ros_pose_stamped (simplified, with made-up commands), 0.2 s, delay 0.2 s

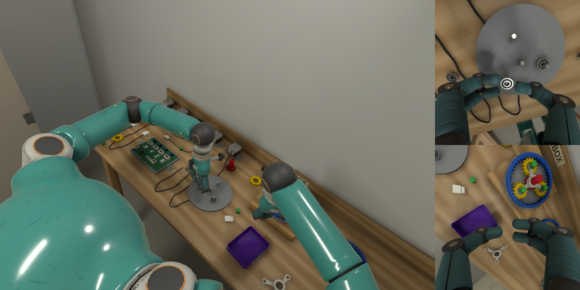R 463 -251 143, 33 -1 -94, 79 -55 28, 14, tips 0 -16 129, 12 15 130, -12 15 130. L 445 28 35, -1 -2 -100, -43 -90 2, 21, tips 0 20 129, 12 -18 131, -12 -19 130. Base. Camera 11 -365 782, 58 45 -68, 67 -73 9
right_pose: {position: {x: 0.4635, y: -0.2506, z: 0.1434}, orientation: {x: 0.868, y: 0.466, z: 0.146, w: 0.084}}
right_gripper: {position: 0.0140}
right_thumb: {thumb_x: 0.0000, thumb_y: -0.0161, thumb_z: 0.1291}
right_index: {index_x: 0.0115, index_y: 0.0151, index_z: 0.1304}
right_middle: {middle_x: -0.0115, middle_y: 0.0151, middle_z: 0.1304}
left_pose: {position: {x: 0.4450, y: 0.0284, z: 0.0352}, orientation: {x: 0.976, y: -0.219, z: -0.005, w: 0.011}}
left_gripper: {position: 0.0208}
left_thumb: {thumb_x: 0.0000, thumb_y: 0.0196, thumb_z: 0.1290}
left_index: {index_x: 0.0115, index_y: -0.0180, index_z: 0.1307}
left_middle: {middle_x: -0.0115, middle_y: -0.0185, middle_z: 0.1301}
base: {forward: 0.0000, left: 0.0000, turn_left: 0.000}

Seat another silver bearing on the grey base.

right_pose: {position: {x: 0.4635, y: -0.2506, z: 0.1433}, orientation: {x: 0.868, y: 0.466, z: 0.146, w: 0.084}}
right_thumb: {thumb_x: 0.0000, thumb_y: -0.0163, thumb_z: 0.1291}
right_index: {index_x: 0.0115, index_y: 0.0152, index_z: 0.1303}
right_middle: {middle_x: -0.0115, middle_y: 0.0147, middle_z: 0.1302}
left_pose: {position: {x: 0.4447, y: 0.0272, z: 0.0360}, orientation: {x: 0.976, y: -0.219, z: -0.005, w: 0.002}}
left_gripper: {position: 0.0159}
left_thumb: {thumb_x: 0.0000, thumb_y: 0.0155, thumb_z: 0.1297}
left_index: {index_x: 0.0115, index_y: -0.0141, index_z: 0.1308}
left_middle: {middle_x: -0.0115, middle_y: -0.0145, middle_z: 0.1311}
